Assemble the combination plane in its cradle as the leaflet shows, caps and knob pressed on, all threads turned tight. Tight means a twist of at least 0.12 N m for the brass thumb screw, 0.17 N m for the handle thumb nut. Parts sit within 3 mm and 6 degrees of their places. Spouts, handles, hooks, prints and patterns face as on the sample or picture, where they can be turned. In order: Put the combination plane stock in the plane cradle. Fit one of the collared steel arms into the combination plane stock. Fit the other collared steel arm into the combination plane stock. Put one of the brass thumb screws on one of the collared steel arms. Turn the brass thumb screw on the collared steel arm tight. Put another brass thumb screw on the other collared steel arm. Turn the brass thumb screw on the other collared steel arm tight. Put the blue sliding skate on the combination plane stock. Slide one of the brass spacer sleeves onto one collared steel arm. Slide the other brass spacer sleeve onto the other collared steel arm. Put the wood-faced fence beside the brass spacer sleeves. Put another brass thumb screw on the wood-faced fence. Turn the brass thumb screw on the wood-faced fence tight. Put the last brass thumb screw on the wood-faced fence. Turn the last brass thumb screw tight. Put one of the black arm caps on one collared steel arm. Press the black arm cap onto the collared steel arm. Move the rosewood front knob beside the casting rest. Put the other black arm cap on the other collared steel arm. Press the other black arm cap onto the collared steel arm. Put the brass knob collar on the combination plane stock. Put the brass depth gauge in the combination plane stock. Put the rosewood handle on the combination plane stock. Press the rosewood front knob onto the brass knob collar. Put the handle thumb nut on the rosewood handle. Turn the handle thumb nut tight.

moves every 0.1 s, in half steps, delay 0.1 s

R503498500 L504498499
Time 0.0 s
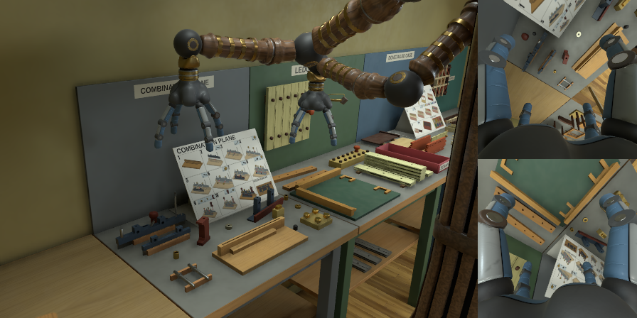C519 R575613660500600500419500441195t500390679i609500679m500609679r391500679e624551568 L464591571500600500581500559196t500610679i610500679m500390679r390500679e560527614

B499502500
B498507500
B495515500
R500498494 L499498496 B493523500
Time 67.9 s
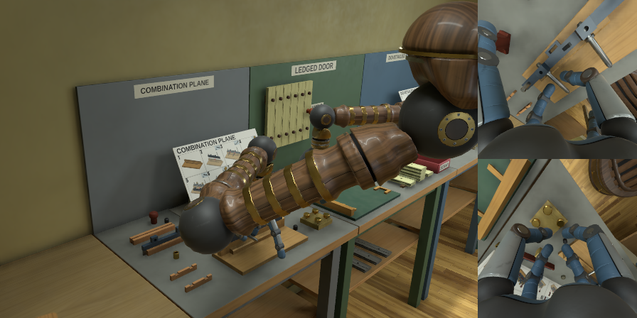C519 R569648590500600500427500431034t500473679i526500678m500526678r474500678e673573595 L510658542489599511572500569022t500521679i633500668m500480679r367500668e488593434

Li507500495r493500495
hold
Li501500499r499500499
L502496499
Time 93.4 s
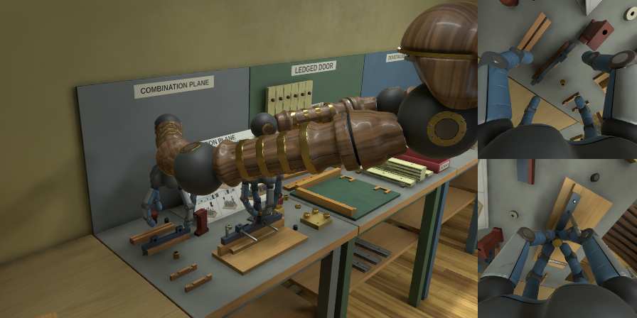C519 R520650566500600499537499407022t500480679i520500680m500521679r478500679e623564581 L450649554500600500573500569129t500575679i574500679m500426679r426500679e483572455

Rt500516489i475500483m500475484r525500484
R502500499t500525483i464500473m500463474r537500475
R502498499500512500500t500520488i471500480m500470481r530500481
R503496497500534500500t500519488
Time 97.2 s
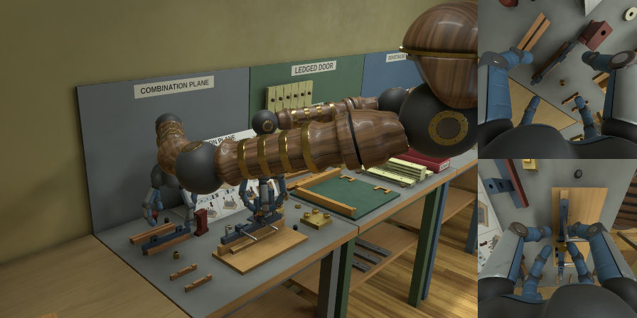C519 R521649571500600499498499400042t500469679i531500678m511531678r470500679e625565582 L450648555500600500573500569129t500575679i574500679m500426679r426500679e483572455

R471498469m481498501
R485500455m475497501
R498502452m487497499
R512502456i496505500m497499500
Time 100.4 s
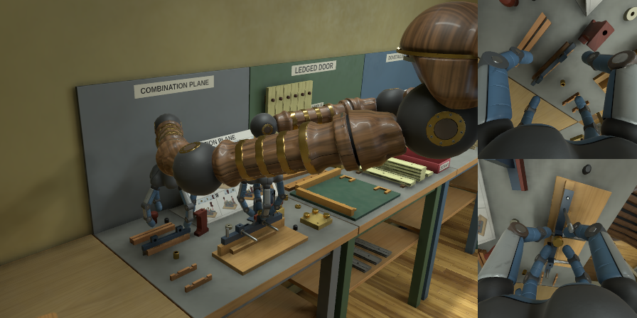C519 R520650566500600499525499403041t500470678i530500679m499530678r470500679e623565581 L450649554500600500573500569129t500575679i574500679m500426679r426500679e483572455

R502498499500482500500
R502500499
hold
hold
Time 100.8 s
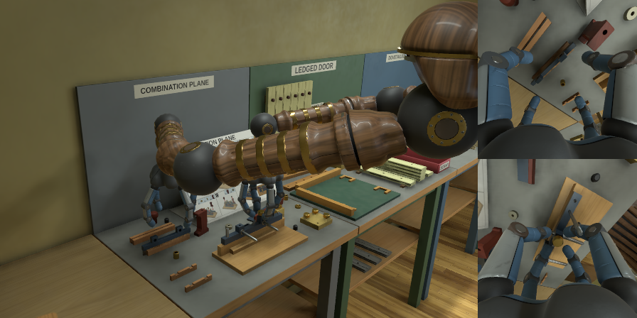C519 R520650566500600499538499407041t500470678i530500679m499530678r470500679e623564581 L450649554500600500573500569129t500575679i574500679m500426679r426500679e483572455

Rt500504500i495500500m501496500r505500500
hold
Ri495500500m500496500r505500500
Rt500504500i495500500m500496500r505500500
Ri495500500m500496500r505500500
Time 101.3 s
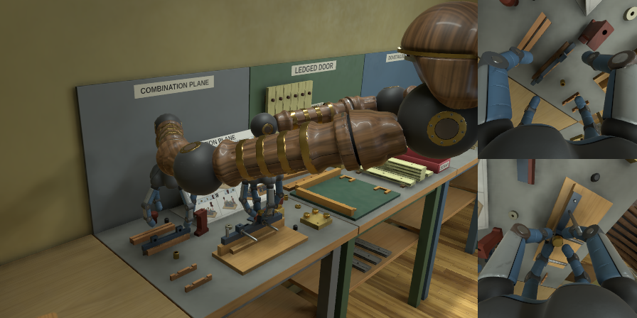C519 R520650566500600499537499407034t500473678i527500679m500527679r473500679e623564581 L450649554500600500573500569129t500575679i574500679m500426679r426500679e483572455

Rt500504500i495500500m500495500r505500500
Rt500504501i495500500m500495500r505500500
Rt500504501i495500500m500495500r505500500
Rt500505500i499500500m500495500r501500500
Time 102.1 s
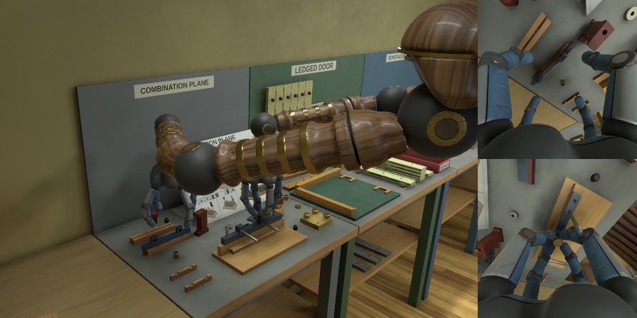C519 R520650566500600499537499407019t500482679i520500679m500521679r480500679e623564581 L450649554500600500573500569129t500575679i574500679m500426679r426500679e483572455

Rt500527481
R504496499500512500500
R504496499500534500500
R504496499500550500500i459502469m498460470
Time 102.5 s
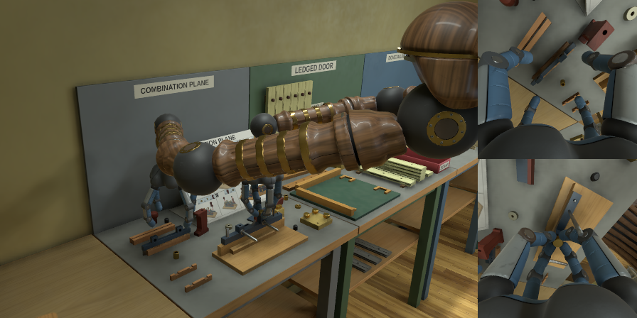C519 R520650566500600499534499406017t500483678i518499679m501519678r482500678e623564581 L450649554500600500573500569129t500575679i574500679m500426679r426500679e483572455

R504496499500554500500
R504496499500556500500i459505469m494459469r539497470e496504495
R504496499500556500500t500525482i459508468r538495470
R504496499500554500500i459510468m490460469r538492471
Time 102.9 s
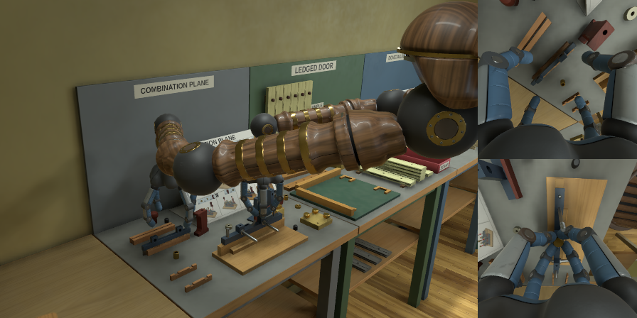C519 R520651566500600499495499400016t500484677i518494679m506519678r484505678e624566581 L450649554500600500573500569129t500575679i574500679m500426679r426500679e483572455

R505496496500554500500i459512469r537490472
R505496496500542500500m487460469r537488471
R503496497500520500500t501525483i460514469m486460469r537487471
Rt501525483i460515469m484460469r537485471
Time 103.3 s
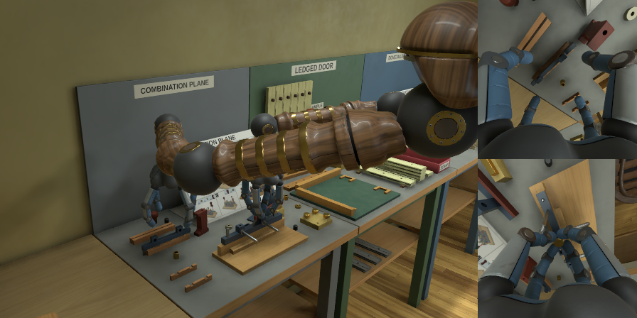C519 R520651566500600500459500409015t500484677i518494678m509519678r485508677e624568580 L450649554500600500573500569129t500575679i574500679m500426679r426500679e483572455

Rt501525483i461516469r537483471
Rt501525483i461517469m483460470r537482471
Rt501513492i477508486m493477486r522492487
Rt500501500i499500500m500499500r501500500
Rt500499500i501500500m500501500r499500500
R503496497t500499500i501501500m499502500r499500500
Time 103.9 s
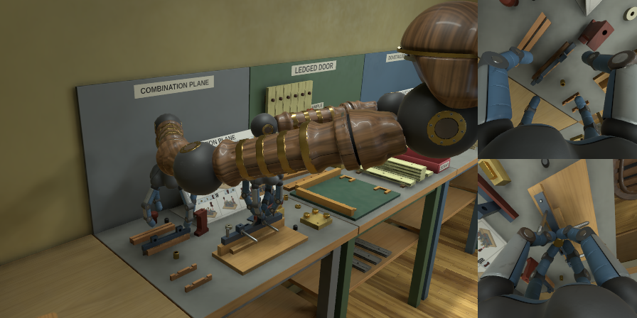C519 R520650566500600500457500410017t500483678i518493679m509519678r484508678e624568580 L450649554500600500573500569129t500575679i574500679m500426679r426500679e483572455

Rt500499499i501501499m499502499r498499499
Rt500499499i502501499m499502499r498500499
Rt500493499i508504499m496507500r490496499
Rt500491500i509506500m494506501r491494501
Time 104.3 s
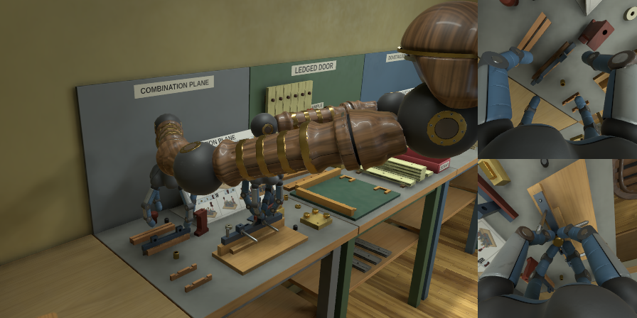C519 R520650565500600500457500410022t500480678i521493678m508521677r481508678e624568580 L450649554500600500573500569129t500575679i574500679m500426679r426500679e483572455

Ri506505501m494505502r493494502
Rt500498501i502503501m496502501r497496501
Ri500502501
Rm498500500
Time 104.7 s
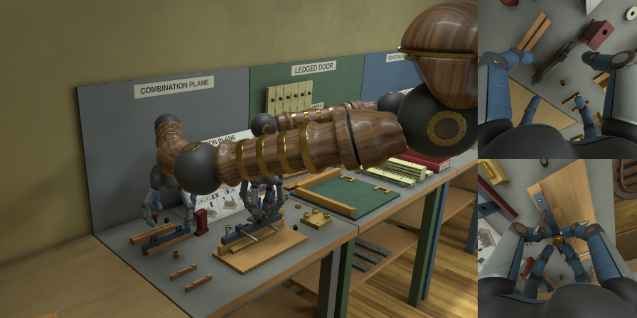C519 R520650565500600500457500410036t500472678i528499679m501527679r473501679e624568580 L450649554500600500573500569129t500575679i574500679m500426679r426500679e483572455

Rr500499500
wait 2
R504484499t500501500i497500499m500497499r502500500
R504466499t500505498i491500496m500492496r507500497e495480504
R503444500500498500500t500501500i497500499m500497499r502500499e495468507
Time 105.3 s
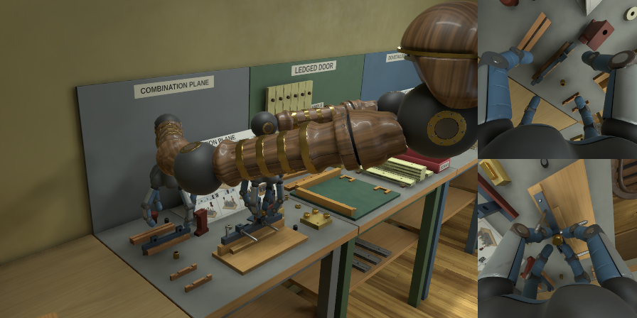C519 R521648565500600499457500410033t500473678i526500679m500526678r473500678e624568580 L450649554500600500573500569129t500575679i574500679m500426679r426500679e483572455

R503424500500496500500i502500501m500502501r499500501e496462508
R510414505500494500500e502460512
R520416512500490500500e511458517
R543436529500488500500
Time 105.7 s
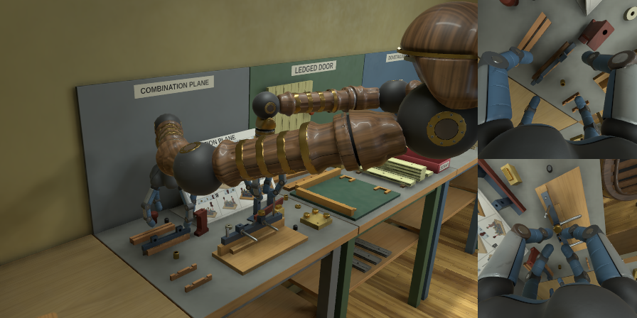C519 R522632566499600500460500408032t500474678i526500679m500526678r474500679e625559583 L450649554500600500573500569129t500575679i574500679m500426679r426500679e483572455

R566460546499488498500r499500500
R580482558499490498500
R585494559499490498500e574500532
R585498559500490500500e577498529
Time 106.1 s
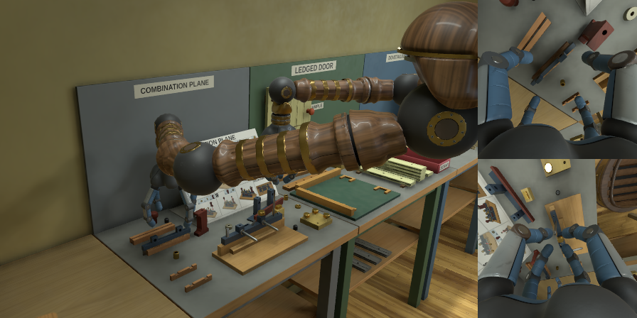C519 R534624575500600500467500405033t500474678i526500679m500526678r473500679e638555591 L450649554500600500573500569129t500575679i574500679m500426679r426500679e483572455

R582498559500490500500e576500525
R583504558499490498500e574508519
R579514556499490498500e570510514
R567538548499488498500e556518507
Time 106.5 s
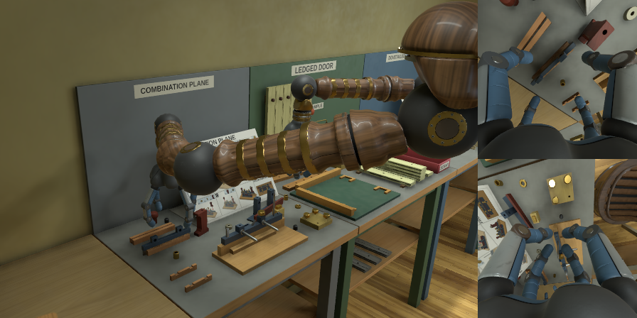C519 R554625590499600499476499403033t500474678i526500679m500526678r473500679e657555597 L450648554500600500573500569129t500575679i574500679m500426679r426500679e483572455

R551564535502488499500e537532500
R528584518502488499500e518544493
R511596504500490500500e498548488
R503600500500490500500e488548486
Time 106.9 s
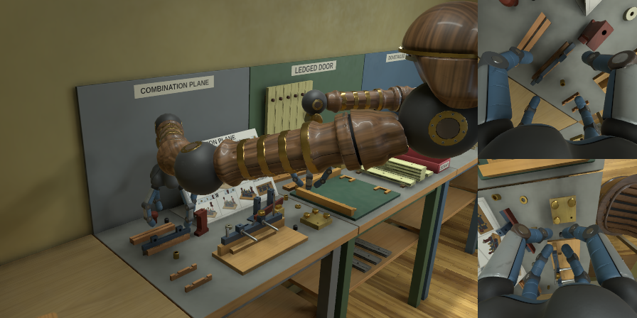C519 R563641597500600499485499401033t500474678i526500679m500526678r473500679e667562597 L450648554500600500573500569129t500575679i574500679m500426679r426500679e483572455

R502596499500490500500e487548485
R503584497501494502500e487544485
R503568497503496500500
R502546499
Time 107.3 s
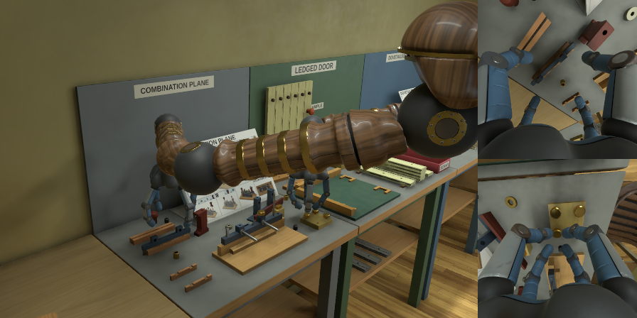C519 R563661597501600499491499400033t500474678i526500679m500526678r473500679e666572595 L450648554500600500573500569129t500575679i574500679m500426679r426500679e483572455

R502530499
R502514499
hold
hold
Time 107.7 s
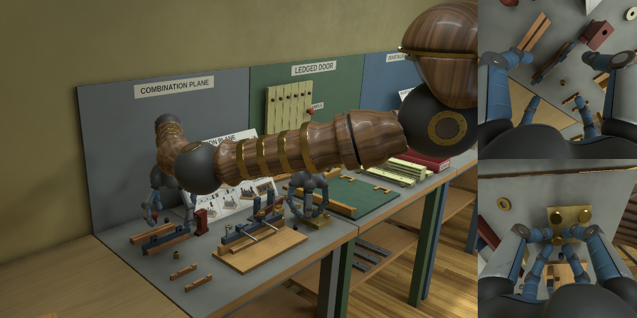C519 R563667597501600500492500400033t500474678i526500679m500526678r473500679e665576593 L450649554500600500573500569129t500575679i574500679m500426679r426500679e483572455

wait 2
R503500500t500504500i495500500m500496500r505500500
hold
R503500500t500504500i495500500m500495500r505500500
Rt500504500i494500500m500495500r505500500
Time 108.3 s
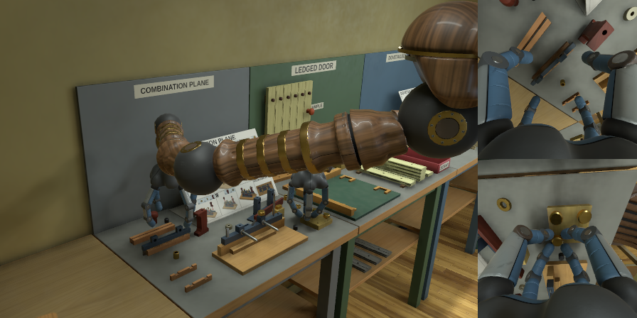C519 R563668597501600500492500400026t500477678i523500679m500523679r477500679e665576593 L450649554500600500573500569129t500575679i574500679m500426679r426500679e483572455

Rt500504500i495500500m500495500r505500500
Rt500504500i494500500m500495500r505500500
Rt500502499i495500498m500496498r504500498
R502498499t500507496i487500492m500488493r513500493
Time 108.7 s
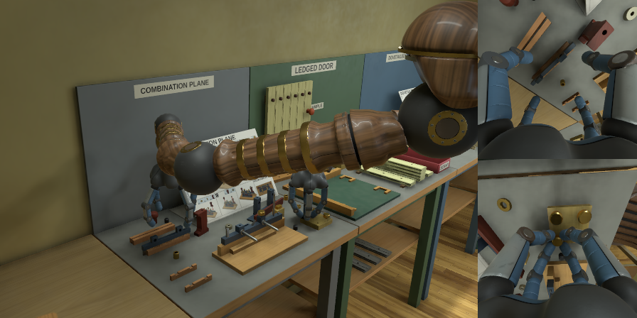C519 R563667597501600500492500400020t500480679i519500680m500520680r480500680e665576593 L450648554500600500573500569129t500575679i574500679m500426679r426500679e483572455

R502488499t500513492i479500486m500480487r520500487
R503470497t500514492i478500486m500479487r522500486
R514446488498496501500
R522424476498492501500e521462516
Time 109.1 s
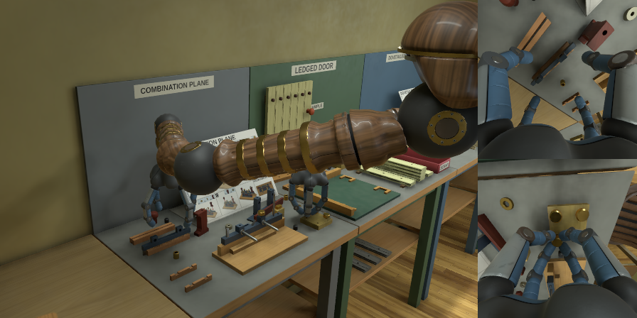C519 R563663596501600499492500400017t500481678i518500679m500518678r481500678e666574593 L450649554500600500573500569129t500575679i574500679m500426679r426500679e483572455

R529410470500490500500
R527406461500490500500
R508414451500488500500
R482428442499486498500
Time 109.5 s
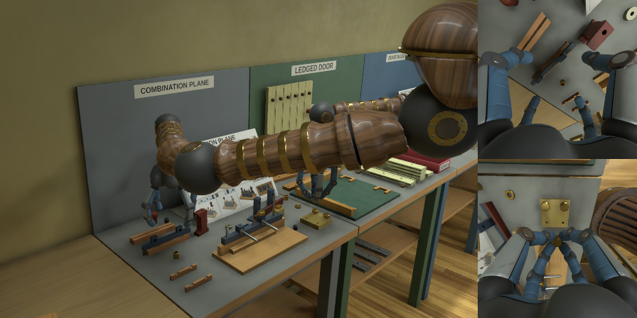C519 R568644589499600500499500400017t500481678i518500679m500518678r481500678e673566597 L450648554500600500573500569129t500575679i574500679m500426679r426500679e483572455

R451454434499486498500e432476497
R426478432499486498500e410484490
R415494434499488498500e399498481
R413498435500488500500e400500475
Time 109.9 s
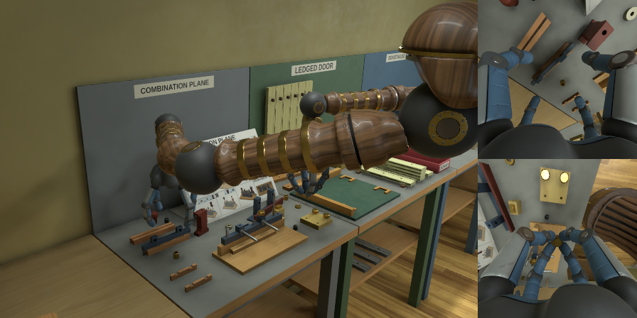C519 R556636575500600500510500401017t500481678i518500679m500518678r481500678e661560597 L450649554500600500573500569129t500575679i574500679m500426679r426500679e483572455

R413498438501488502500e400500469
R412496443501490502500e401500464
R409498449500490503500e401498458
R408498450500488503500e406496454
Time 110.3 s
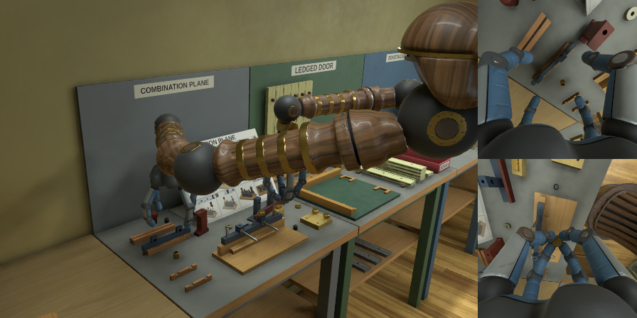C519 R535636562501600500519500402017t500481678i518500679m500518678r481500678e638560590 L450649554500600500573500569129t500575679i574500679m500426679r426500679e483572455

R406498454500488503500e402496447
R406498457501488502500t500513492e404496440
R411502460501490502500m501481488e412498436
R422510467500490503500e424502439
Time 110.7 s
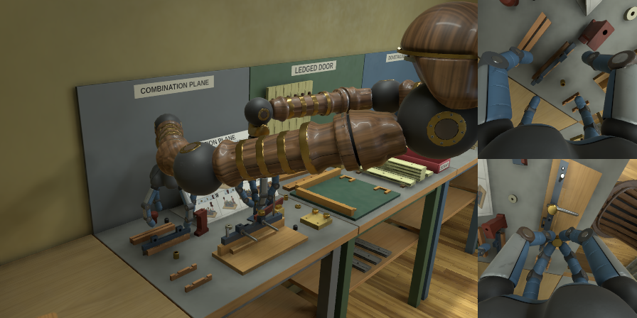C519 R516636553501600500527499404017t500481678i518500679m500518678r481500678e617558579 L450649554500600500573500569129t500575679i574500679m500426679r426500679e483572455

R447524484501492504500e451510455
R474536504501494504500e470518471
R494534508
R502522506
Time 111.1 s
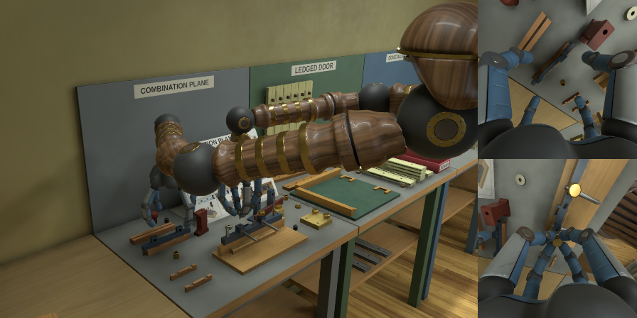C519 R503642549501600499533499406017t500481678i518500679m500518678r481500678e605559569 L450649554500600500573500569129t500575679i574500679m500426679r426500679e483572455

R504510502501500502500
hold
hold
hold
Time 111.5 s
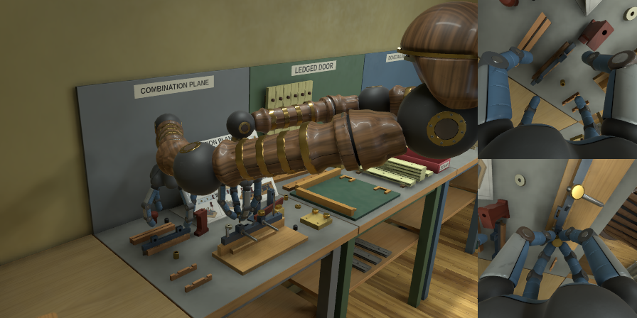C519 R503645549500600500533500406017t500481678i518500679m500518678r481500678e605561568 L450649554500600500573500569129t500575679i574500679m500426679r426500679e483572455

hold
hold
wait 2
R504502499
R504506499
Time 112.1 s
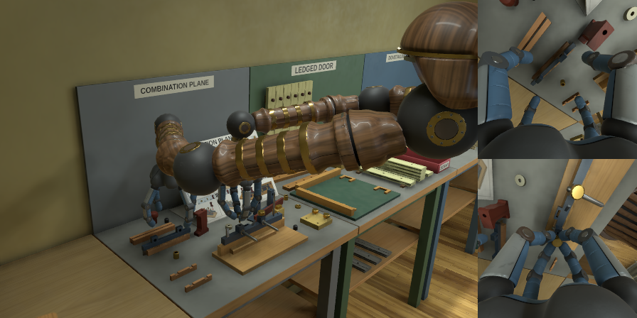C519 R503645549500600500533500406017t500481678i518500679m500518678r481500678e605561568 L450649554500600500573500569129t500575679i574500679m500426679r426500679e483572455

R504508502501502502500m500481489
R504510502
R504508499
R503506497
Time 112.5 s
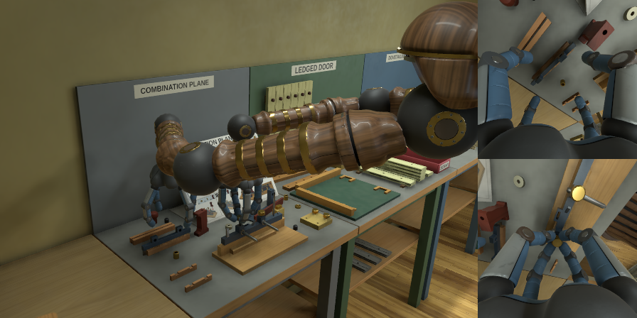C519 R503647549500600500532500405017t500481678i518500679m500518678r481500678e606563568 L450649554500600500573500569129t500575679i574500679m500426679r426500679e483572455

R503504500
R503502500
hold
hold
R503500500
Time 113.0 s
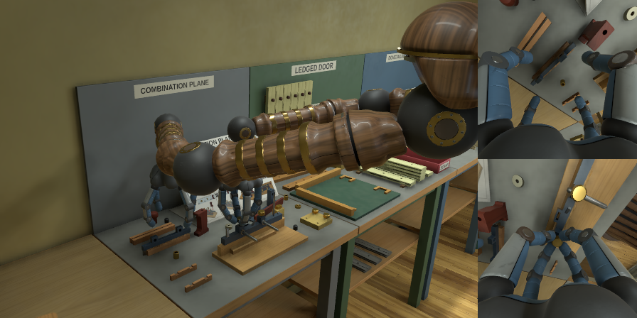C519 R503648549500600500532500405017t500481678i518500679m500518678r481500678e606563568 L450649554500600500573500569129t500575679i574500679m500426679r426500679e483572455

R503504500
R504504499
R504502499500502500500
R503502500500520500500
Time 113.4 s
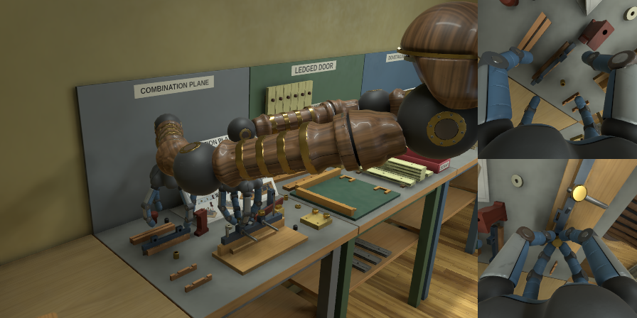C519 R503649549500600500532500405017t500481678i518500678m500518678r481500678e606564568 L450649554500600500573500569129t500575679i574500679m500426679r426500679e483572455

R504500499500538500500
R504500499500546500500e494504492
R504502499500546500500
R504500499500528500500
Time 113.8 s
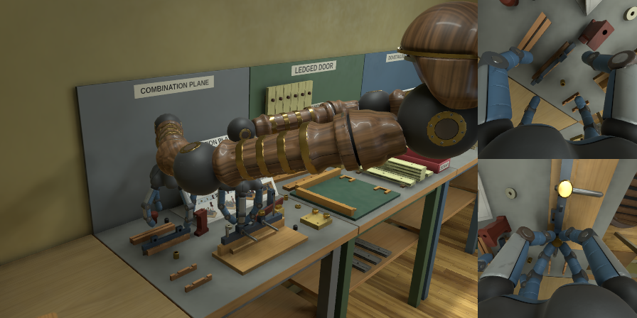C519 R503649549500600500504500400017t500481678i518500678m500518678r481500678e606565567 L450649554500600500573500569129t500575679i574500679m500426679r426500679e483572455

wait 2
Rt500510495i484500491m500486493r516500491
Rt500503498i494500497m500495497r506500497
Rt500499500i501500500m500501500r499500500
Rt500499500i501500500m500501500r499500500
Rt500498500i502500500m500502500r499500500
Rt500498500i502500500m500502500r498500500
